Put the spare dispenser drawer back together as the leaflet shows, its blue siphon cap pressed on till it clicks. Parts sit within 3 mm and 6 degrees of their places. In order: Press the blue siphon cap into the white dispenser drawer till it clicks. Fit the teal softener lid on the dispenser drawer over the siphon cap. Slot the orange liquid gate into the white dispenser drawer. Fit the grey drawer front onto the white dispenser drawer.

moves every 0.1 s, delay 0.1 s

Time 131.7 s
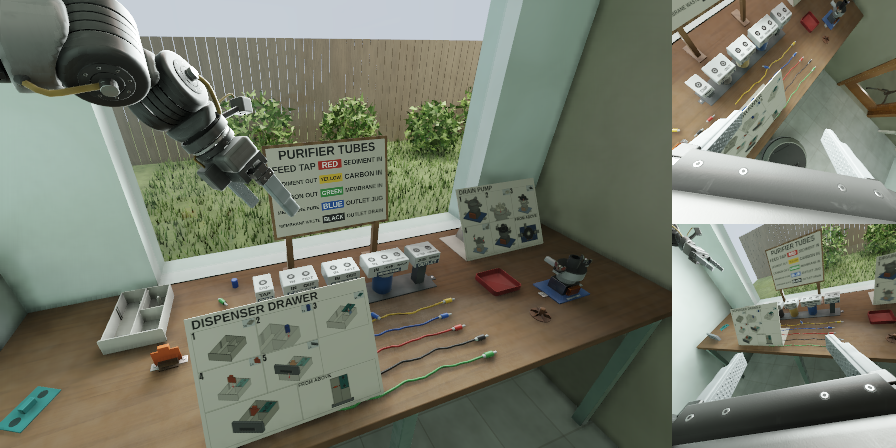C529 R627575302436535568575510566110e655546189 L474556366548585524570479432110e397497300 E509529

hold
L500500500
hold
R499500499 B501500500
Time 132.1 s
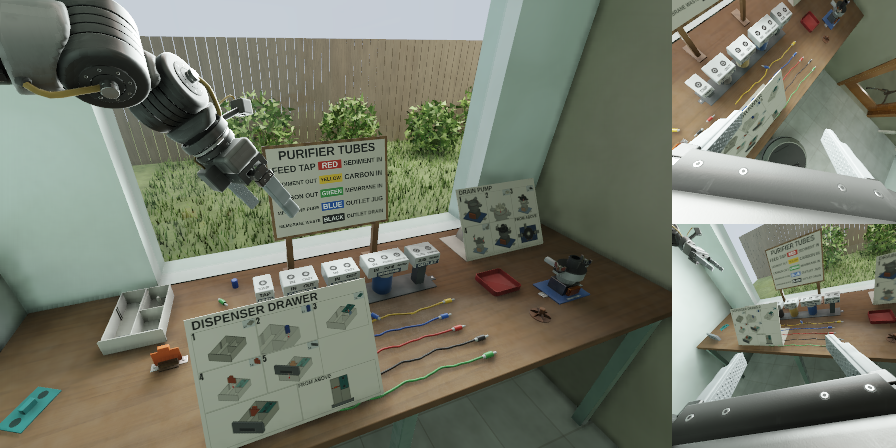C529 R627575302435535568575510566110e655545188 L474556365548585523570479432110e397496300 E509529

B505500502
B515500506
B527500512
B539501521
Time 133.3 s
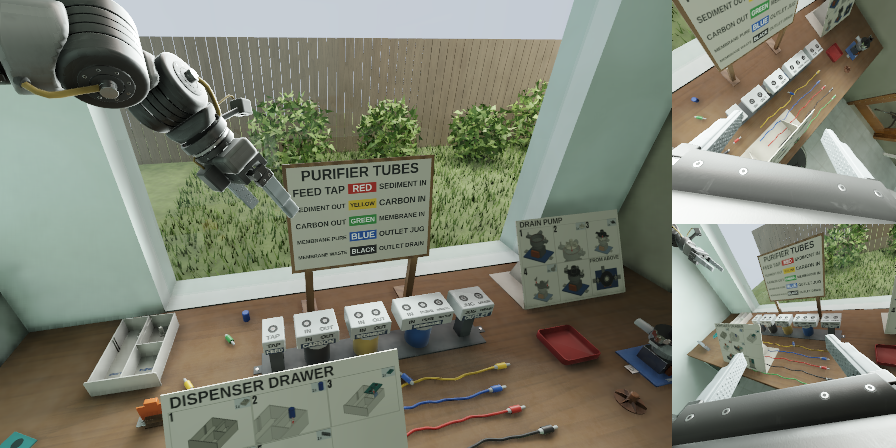C529 R626575302435535568575510566110e654545188 L474557365548585523570479432110e397496299 E509529

B550503517
R499500496 B539502512
B527502506
B515502502
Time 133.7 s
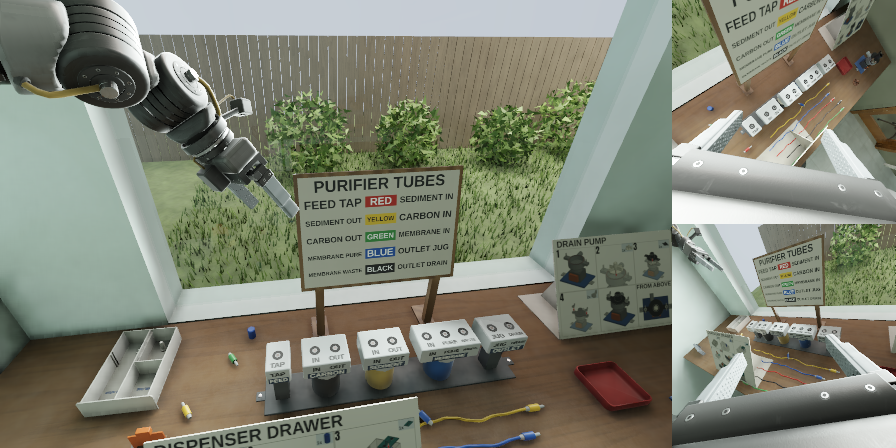C530 R626575302435536568575510566110e655545185 L474557365548585523570478432110e397496297 E509529

hold
hold
hold
hold
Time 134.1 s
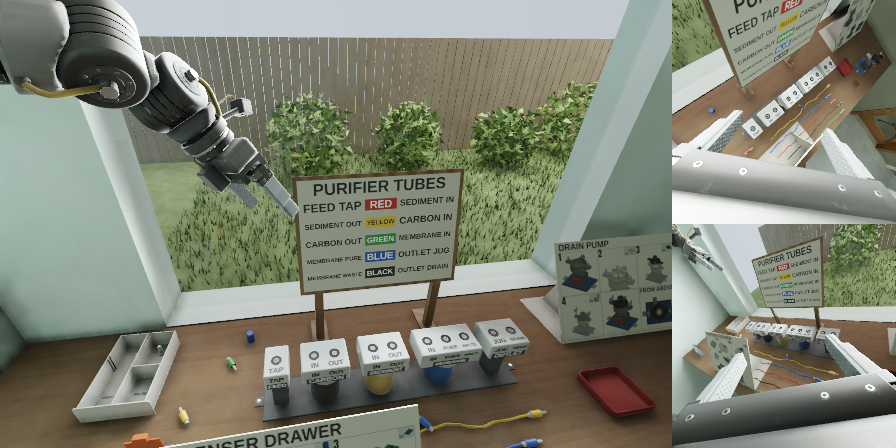C529 R626575302435535568575510566110e655545189 L474556365548585523570479432110e397496301 E509529

hold
hold
hold
hold
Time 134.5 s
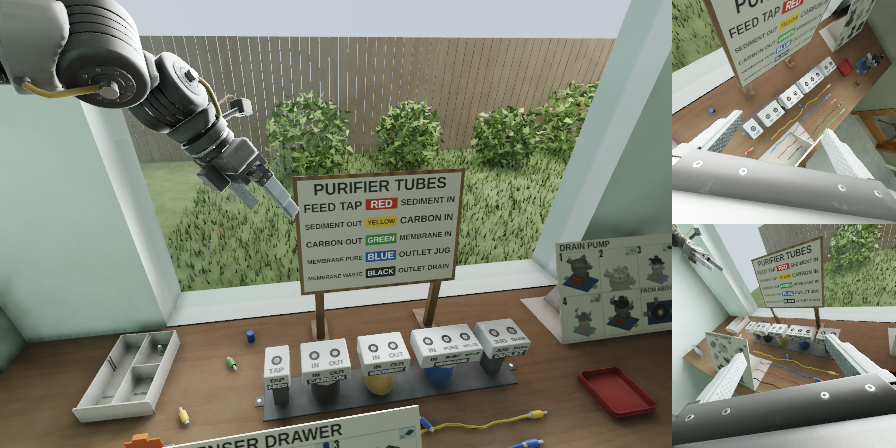C529 R626575302436535568575510566110e655545188 L474557365548585523570479432110e397496300 E509529

B500500500 E501501
E516507
E545519
E579533
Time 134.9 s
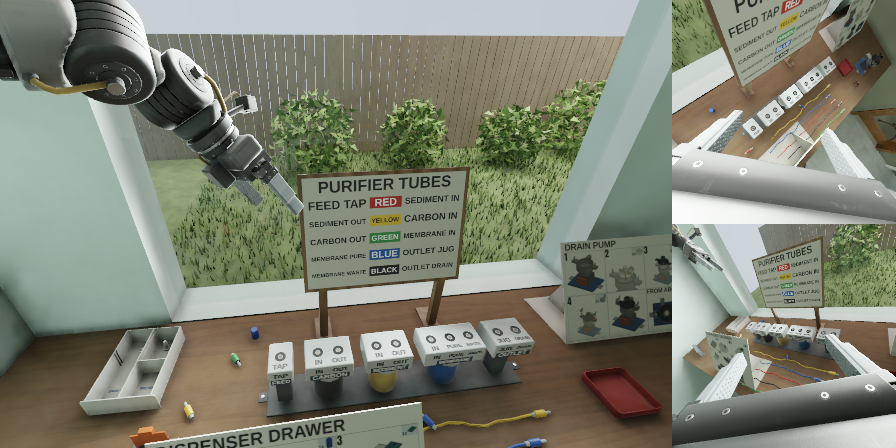C531 R631574295440535572578510561110e652545180 L483556367549585521566479428110e402496306 E512531

E606545
E614549
E603544
E573531
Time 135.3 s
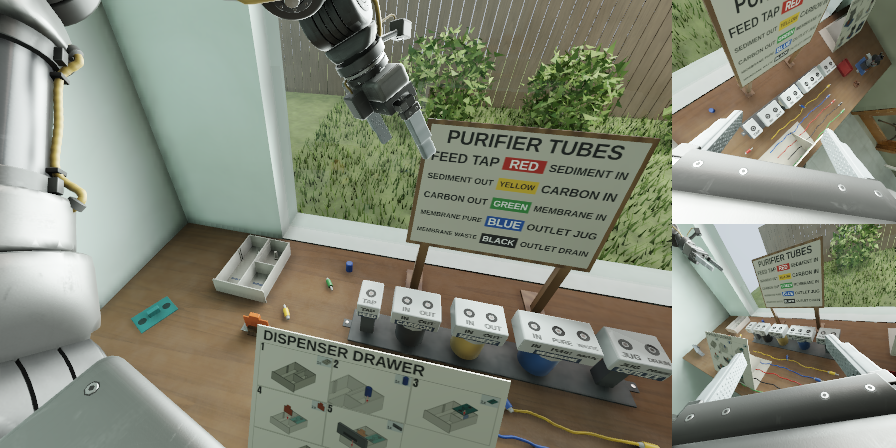C542 R647570234477535591597510521110e617540121 L545552363553585497528479406110e446491344 E538542

hold
hold
hold
hold
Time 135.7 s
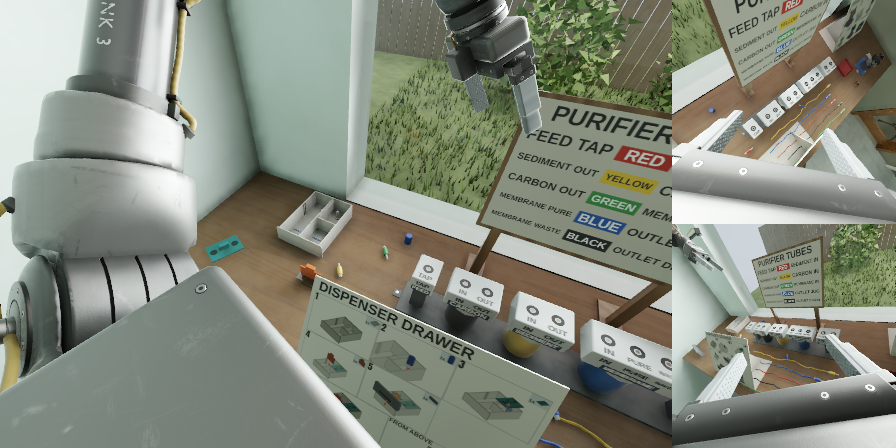C545 R646569214489535593599510507110e601539107 L563550357552585490515479403110e462490351 E546545

hold
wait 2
L500502501
L502505502
L506510506500500498500
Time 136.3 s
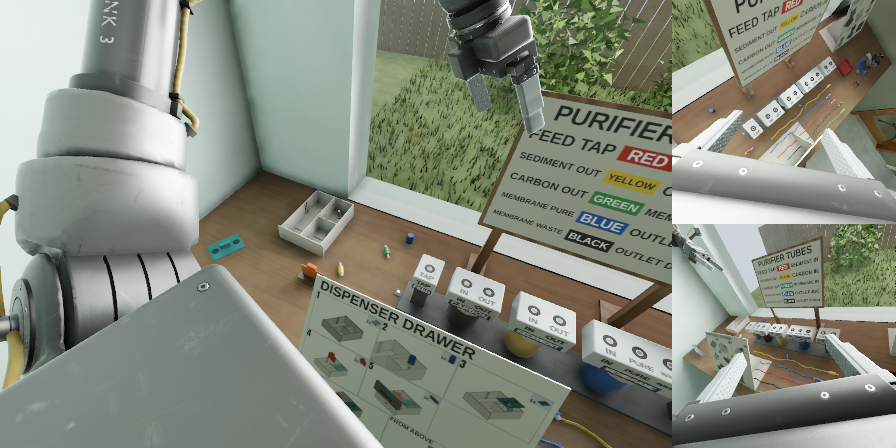C545 R646569214490535593599510507110e600539107 L564551357552585490515479403110e463490352 E546545

L510517510500499497500e506514511
L513525515500499496500e507521516
L515532519500498496500e509527519
L515539523500497496500e509533521
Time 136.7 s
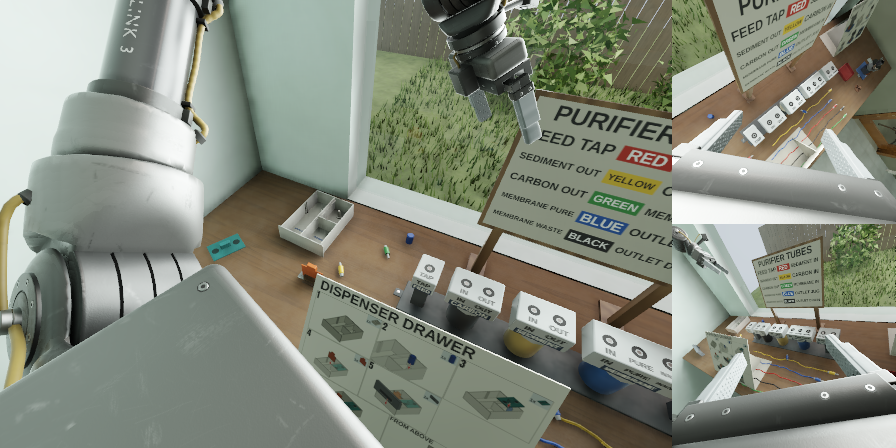C545 R646569214490535593599510507110e600539107 L569559362556582490515478404110e466498357 E546545

L515546527500496495500e509539523
L514552530501495495500e507544523
L510558533502493495500e506547522
L505565534502491496500e503553521
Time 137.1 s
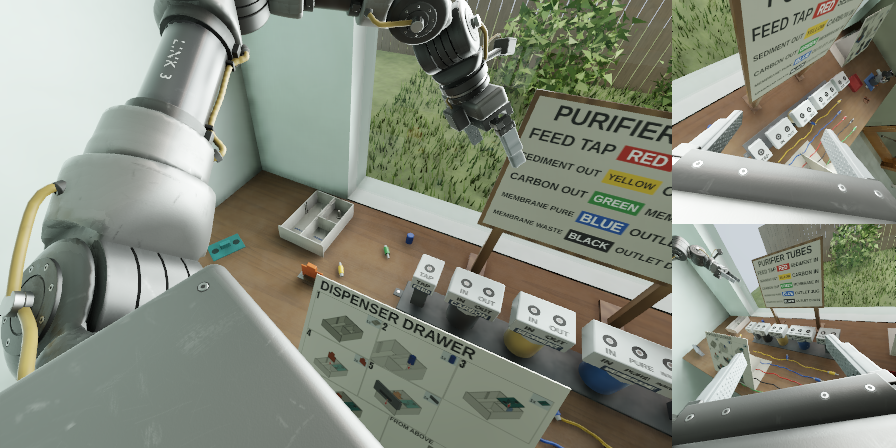C545 R646568214490535593599510507110e600539107 L574576372561579494519478404110e469510364 E546545

L499569536503490498500e500555519
L492573536504489499500e498557516
L485574535504489501500e494554512
L478575533505488502500e491554509
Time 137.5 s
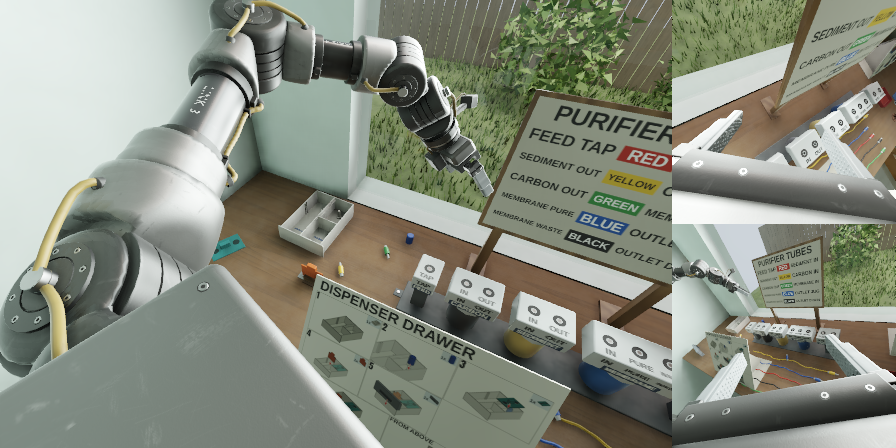C545 R646569214490535593599510507110e600539107 L572607388562578507533482407110e469537373 E546545

L473573531505488504500e490551506
L468569528505489505500e486545503
L465563523505490505500e485539501
Re500502500 L464557519505491506500e485536500
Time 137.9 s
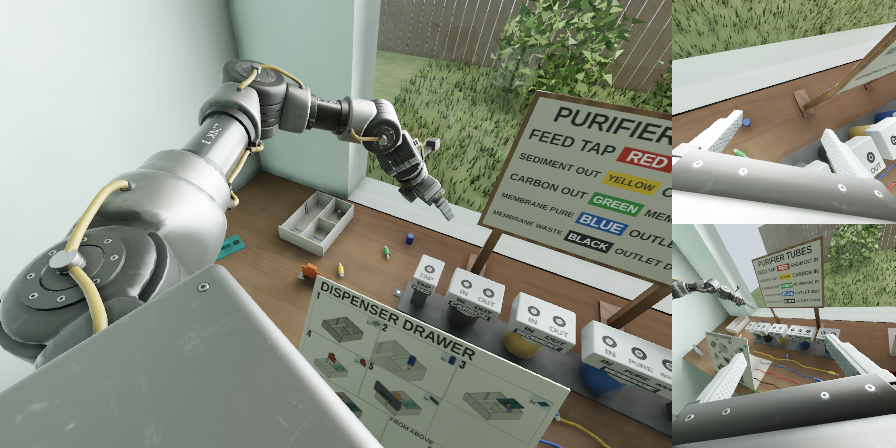C545 R646568214490535593599510507110e600539107 L560634399555581521548490413110e465555374 E546545

L467547515505492506500e487529498
L471539512504494506500e491521498
L477530508503495504500e492516498
L486517505502497502500e495509499
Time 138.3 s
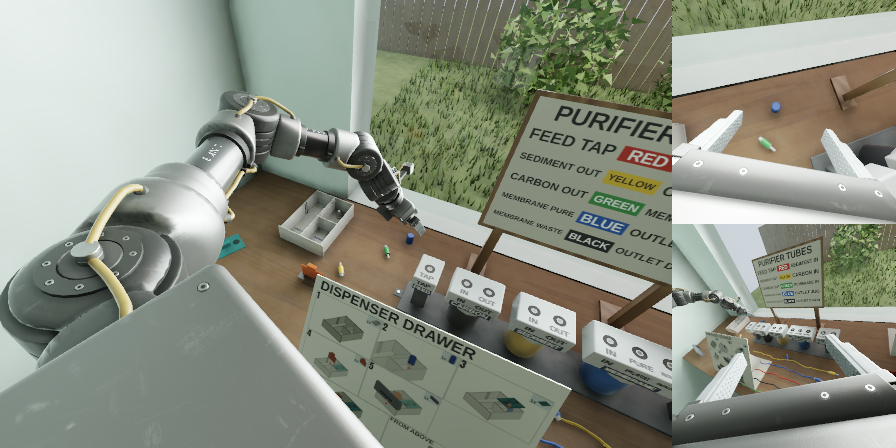C545 R647568214490535593599510507110e600539107 L549649404547583529555498417110e462564374 E546545

L494508502e496505499
L497504500500500501500
hold
hold
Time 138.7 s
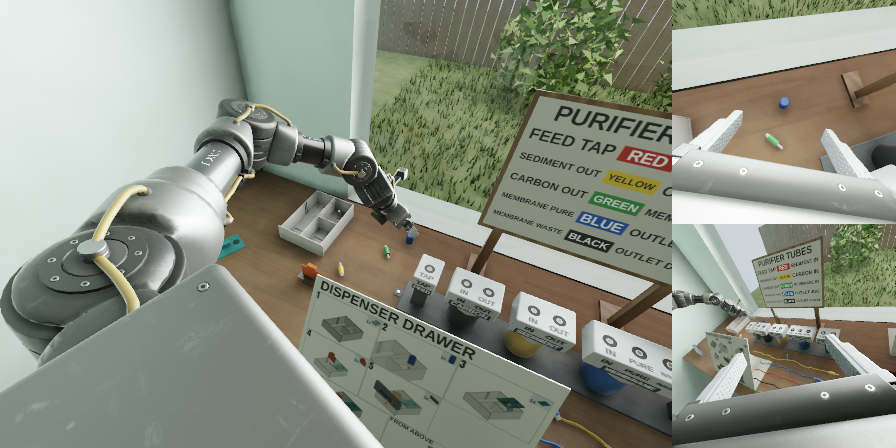C545 R646569214490535593599510507110e600539107 L547653404545584531557500418110e460568373 E546545

L501501500
L502503501
L505509503
L509518506500500500460
L514528509500500500460
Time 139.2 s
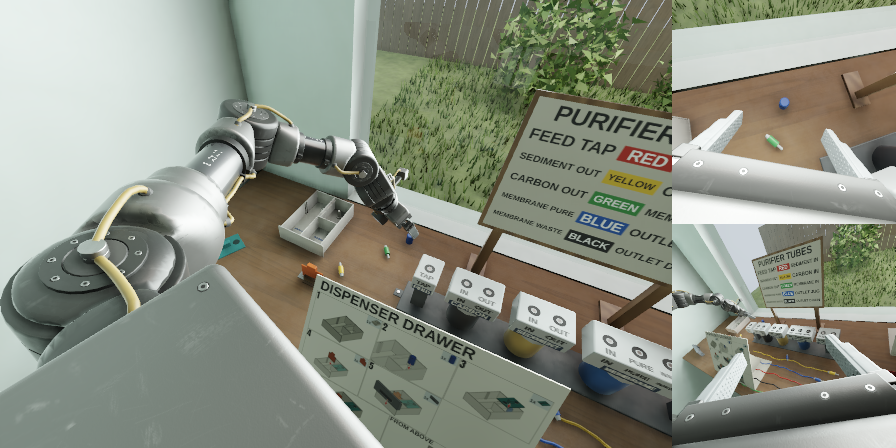C545 R646569214490535593599510507110e600539107 L547654405545584531557500418110e461568373 E546545

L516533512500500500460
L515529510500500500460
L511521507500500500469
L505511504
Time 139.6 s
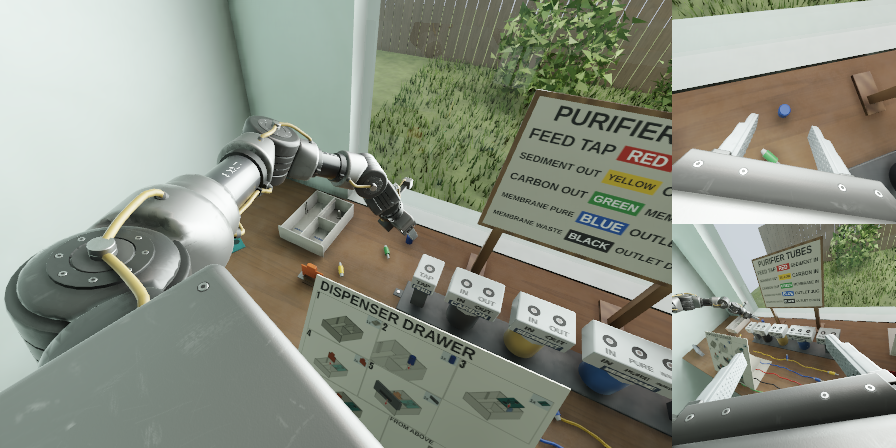C545 R646569214490535593599510507110e600539107 L554666409545584530557500418056e472577370 E546545

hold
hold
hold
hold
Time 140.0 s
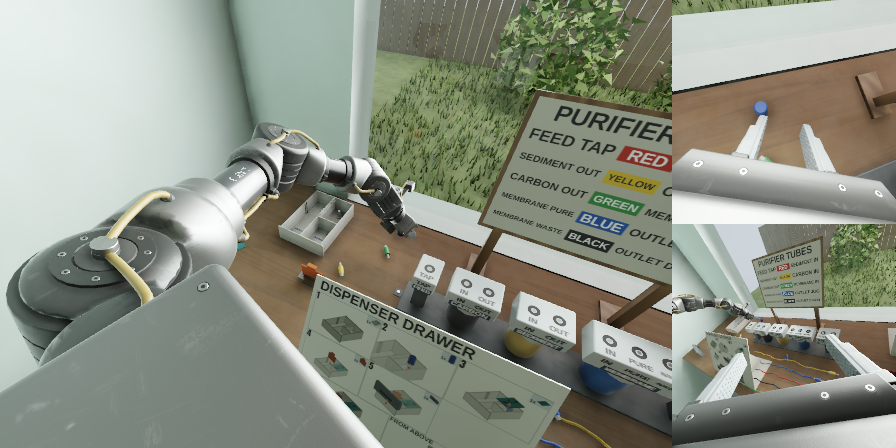C545 R646569214490535593599510507110e600539107 L555667410545584530556500417046e473577370 E546545

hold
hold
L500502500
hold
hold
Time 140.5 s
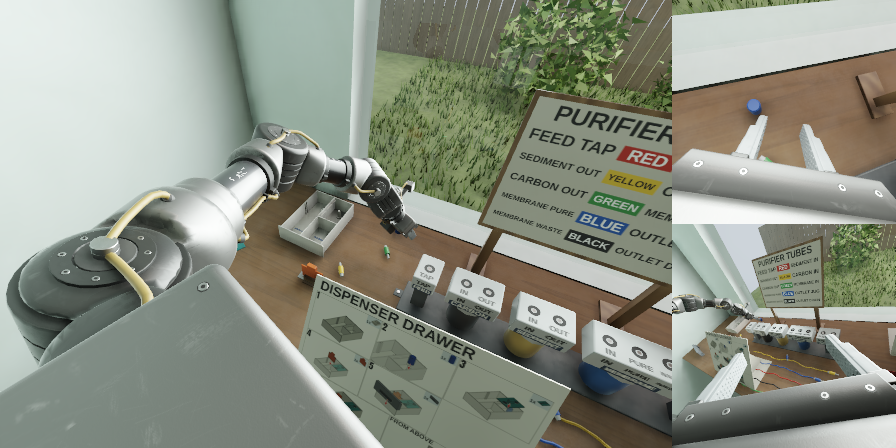C545 R646569214490535593599510507110e600539107 L555668410545584531557500418046e473577370 E546545

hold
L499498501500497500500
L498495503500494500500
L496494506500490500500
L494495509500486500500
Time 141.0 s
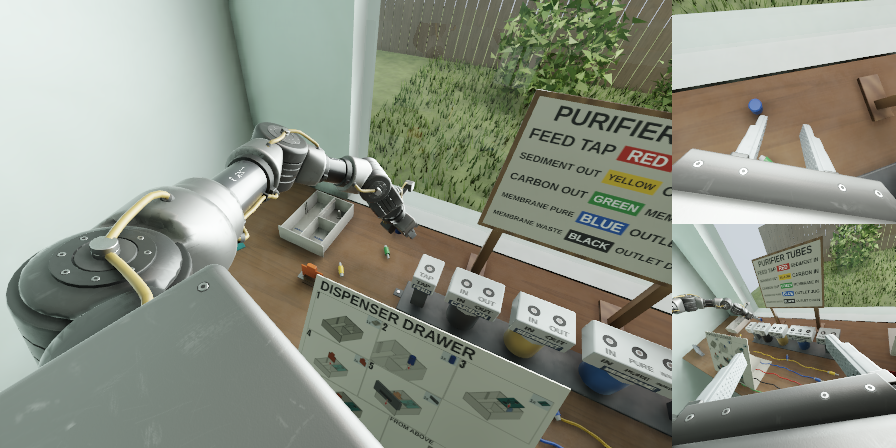C545 R646569214490535593599510507110e600539107 L554666410543584533561500421046e473577370 E546545

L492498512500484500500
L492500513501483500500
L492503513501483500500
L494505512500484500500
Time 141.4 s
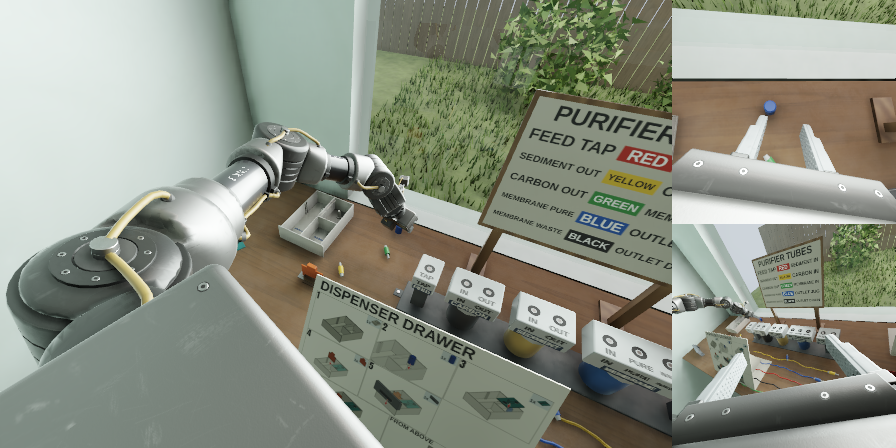C545 R646569214490535593599510507110e600539107 L551665415535584542577500436046e474578370 E546545

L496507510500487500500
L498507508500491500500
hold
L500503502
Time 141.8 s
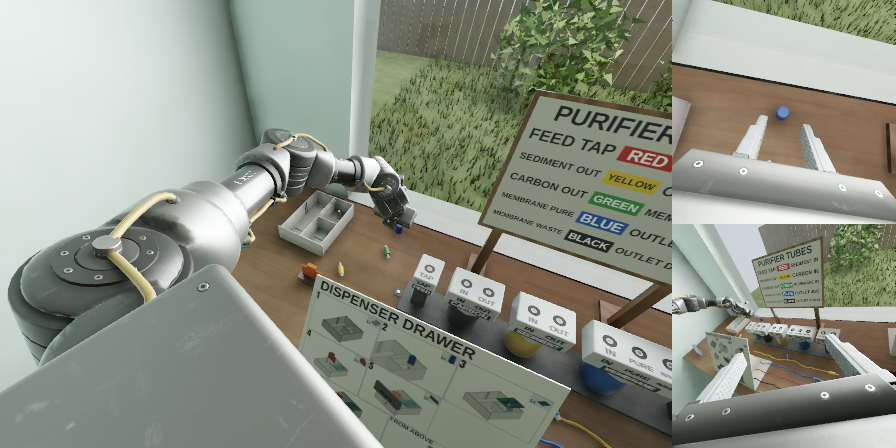C545 R646569214490535593599510507110e600539107 L550667419528584547586500449046e478580369 E546545

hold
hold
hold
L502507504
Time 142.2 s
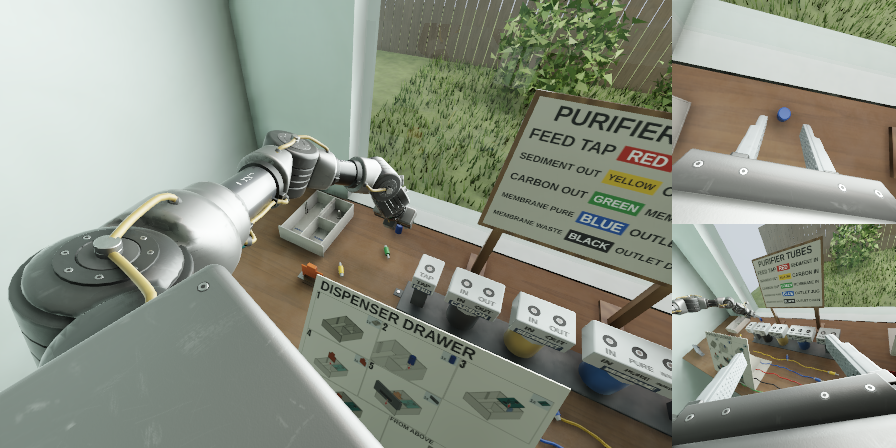C545 R646569214490535593599510507110e600539107 L550668419528584547586500449046e478580368 E546545

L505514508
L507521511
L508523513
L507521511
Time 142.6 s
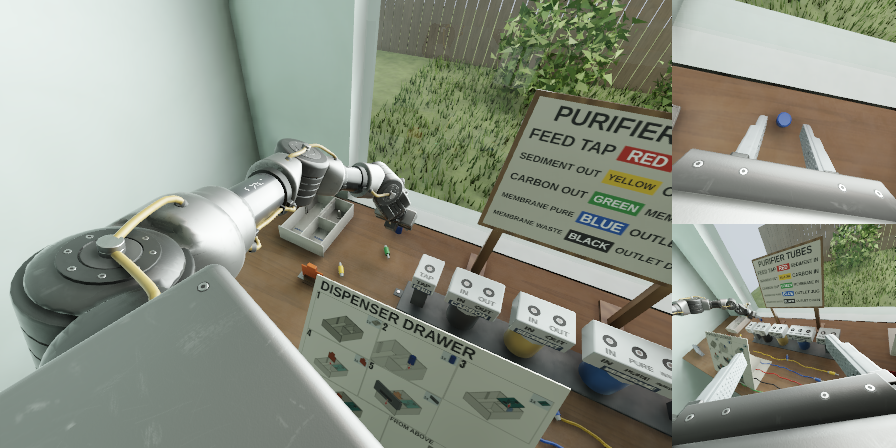C545 R646569214490535593599510507110e600539107 L552674423528584547586500449046e485585365 E546545

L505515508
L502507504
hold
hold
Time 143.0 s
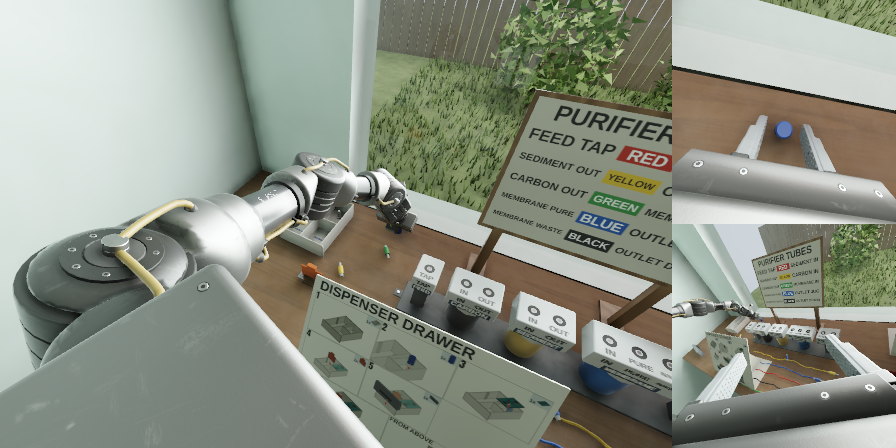C545 R646569214490535593599510507110e600539107 L553678425528584547586500449046e490588362 E546545

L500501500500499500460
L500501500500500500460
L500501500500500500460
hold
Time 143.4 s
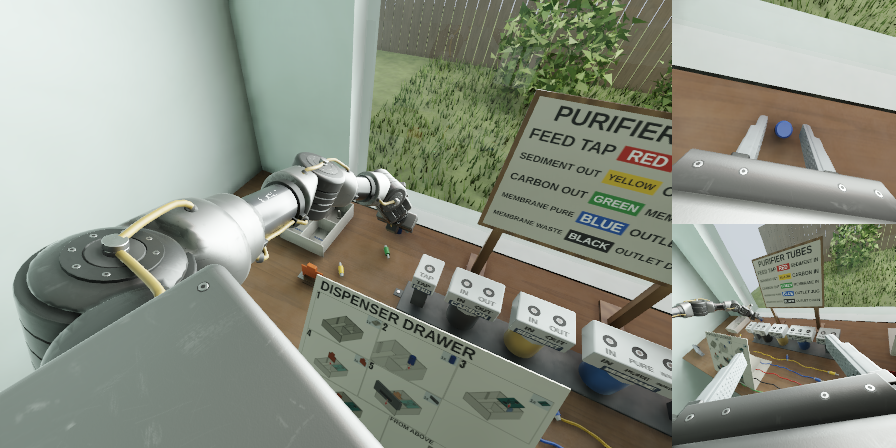C545 R646569214490535593599510507110e600539107 L553678425527584547586500449031e489588362 E546545

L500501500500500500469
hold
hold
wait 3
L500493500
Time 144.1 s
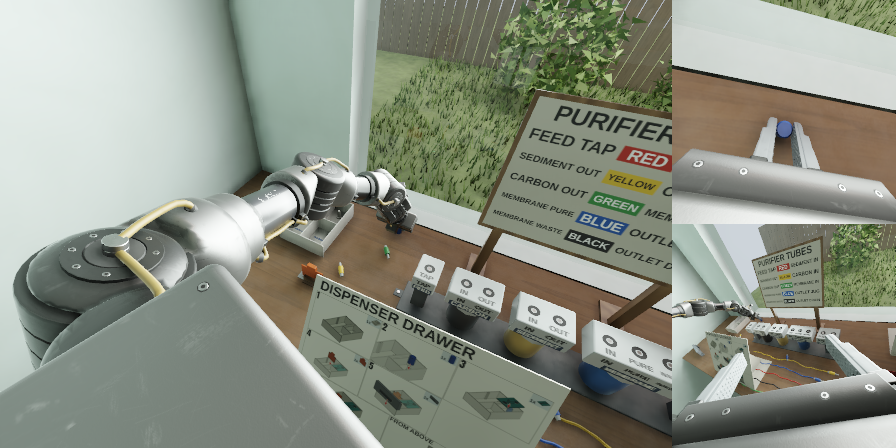C545 R646569214490535593599510507110e600539107 L553678425527584547586500449021e490588362 E546545

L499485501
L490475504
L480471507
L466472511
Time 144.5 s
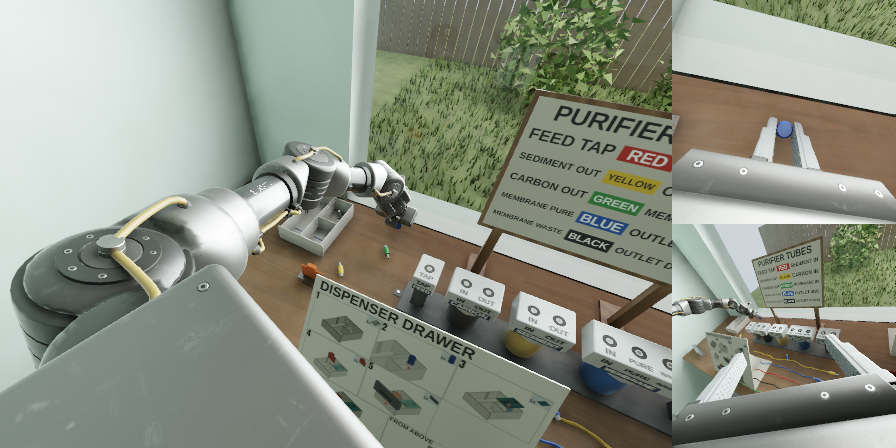C545 R646569214490535593599510507110e600539107 L551671426527584547586500449021e485584365 E546545

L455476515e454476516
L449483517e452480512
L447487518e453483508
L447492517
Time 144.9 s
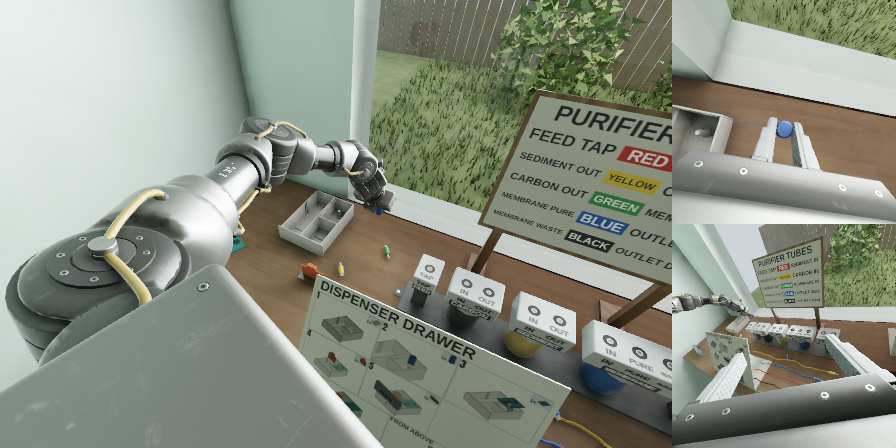C545 R646568214490535593599510507110e600539107 L531661432527584547586500449021e464574372 E546545

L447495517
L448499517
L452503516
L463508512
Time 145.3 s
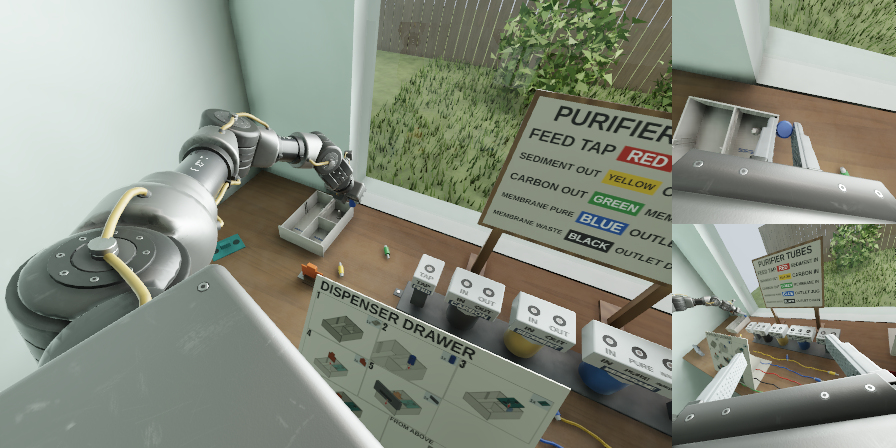C545 R646569214490535593599510507110e600539107 L510660439528584547586500449021e449571372 E546545

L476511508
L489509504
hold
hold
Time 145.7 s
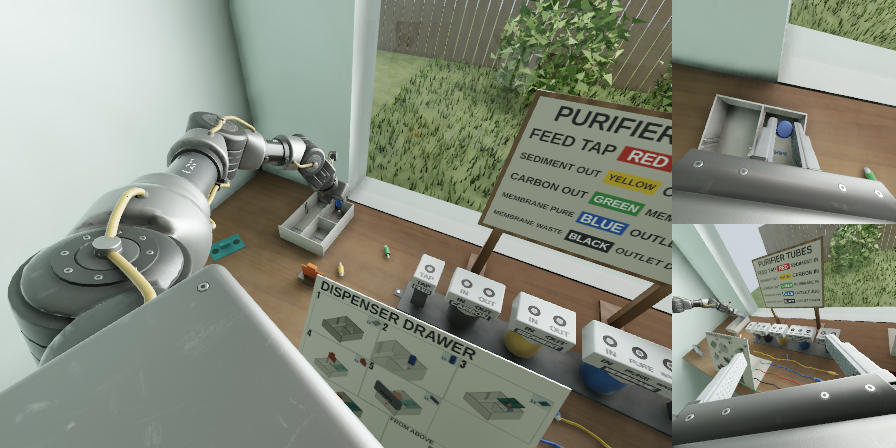C545 R646569214490535593599510507110e600539107 L504663441528584547586500449021e446572371 E546545

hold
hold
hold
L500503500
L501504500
